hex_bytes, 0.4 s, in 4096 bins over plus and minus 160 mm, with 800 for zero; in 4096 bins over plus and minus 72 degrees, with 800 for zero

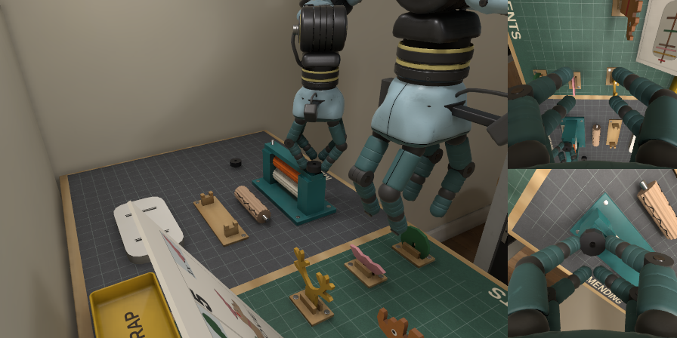R 103 300 611, 0 100 0, -96 0 30, 21, tips 19 -18 131, 19 19 131, -19 9 128, -19 -9 128. L 152 220 333, 0 100 0, -89 0 -46, 39, tips 18 28 131, 19 -27 131, -19 -28 131, -19 28 131. Base. Camera 411, -1 46 89, 100 3 0

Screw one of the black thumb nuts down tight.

85374580B7FF803D86EFE7FD7E38078008288128008118068007EE806800800800800800800A5E800800800800800800800800800800800800800800800
